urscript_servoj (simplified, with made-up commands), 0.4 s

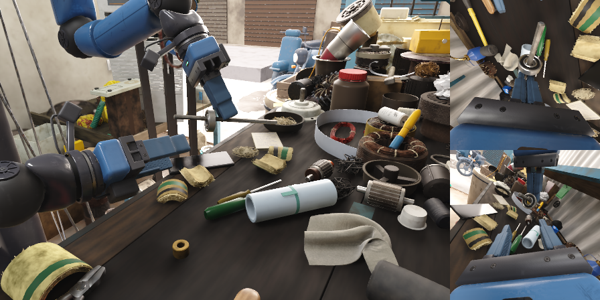R joints -10 7 66 92 -65 29, 505 61 142, 26 96 -10, 71 -12 69, 57. L joints -4 -3 114 2 -76 58, 536 181 182, 56 -6 -82, -66 56 -50, 6. Torso joints 807. Camera 824 -274 362, -49 76 -43, 84 54 -1
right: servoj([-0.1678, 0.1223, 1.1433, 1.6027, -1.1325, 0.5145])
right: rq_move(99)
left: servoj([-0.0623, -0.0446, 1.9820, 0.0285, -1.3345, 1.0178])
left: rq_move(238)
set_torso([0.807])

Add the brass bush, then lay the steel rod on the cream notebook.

right: servoj([-0.1574, 0.0988, 1.3509, 1.0481, -1.0669, 1.3480])
right: rq_move(110)
left: servoj([-0.0629, -0.0452, 1.9840, 0.0283, -1.3352, 1.0185])
left: rq_move(255)
